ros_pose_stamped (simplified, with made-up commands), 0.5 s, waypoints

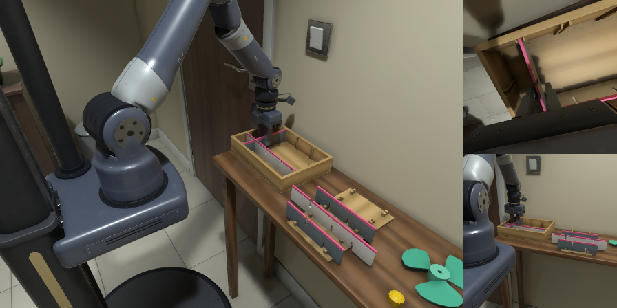R 522 93 41, 0 0 -100, 0 -100 0, 24. Base. Camera -13 -619 590, 41 72 -56, 86 -51 -3
pose: {position: {x: 0.5219, y: 0.0928, z: 0.0408}, orientation: {x: -1.000, y: 0.002, z: 0.000, w: 0.002}}
gripper: {position: 0.0241}
base: {forward: 0.0000, left: 0.0000, turn_left: 0.000}

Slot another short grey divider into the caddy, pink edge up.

pose: {position: {x: 0.5219, y: 0.0928, z: 0.0708}, orientation: {x: -1.000, y: 0.002, z: 0.000, w: -0.001}}
base: {forward: 0.0001, left: 0.0001, turn_left: 0.000}
